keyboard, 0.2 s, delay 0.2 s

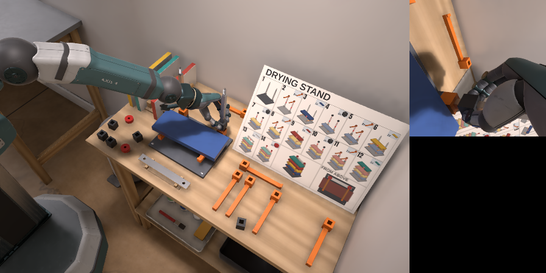R 59 772 658, 49 81 -33, 57 -2 82, 19, tips 15 28 124, 24 63 126, 7 63 125. Base. Camera 874, 0 79 61, 100 -1 0

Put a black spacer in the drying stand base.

> d1 f3 x15
